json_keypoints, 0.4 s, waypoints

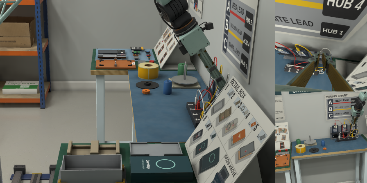R 875 399 195, 57 -1 -82, -1 -100 1, 11. Camera 446 -1164 738, 7 93 -35, 100 -7 2
{"arm": {"points": [806.8, 400.5, 293.6, 875.6, 414.5, 195.1, 875.3, 383.5, 195.3]}}

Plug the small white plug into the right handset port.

{"arm": {"points": [805.9, 399.9, 293.6, 874.8, 421.6, 195.0, 874.3, 375.3, 195.4]}}
